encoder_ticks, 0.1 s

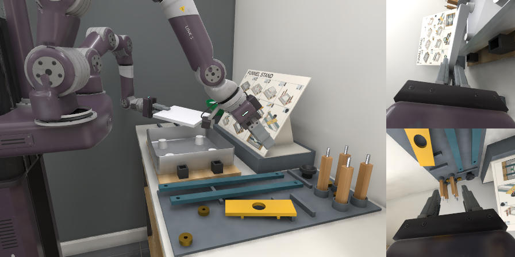R joints 10 11 44 98 -2 -14 2, 533 -267 189, 64 -10 -76, 16 99 0, 52. L joints 62 57 27 97 -102 -83 88, 382 335 137, 76 -63 -12, -9 9 -99, 14. Torso joints 767. Base. Camera 192 -804 406, 26 92 -30, 96 -27 -1
2160,2178,2552,3161,2022,1888,2071,52,2757,2700,2353,3154,890,1108,3051,14,767,0,0,2048

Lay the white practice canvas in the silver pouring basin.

2160,2178,2552,3162,2020,1888,2072,52,2698,2710,2338,3131,837,1103,3077,11,767,0,0,2048
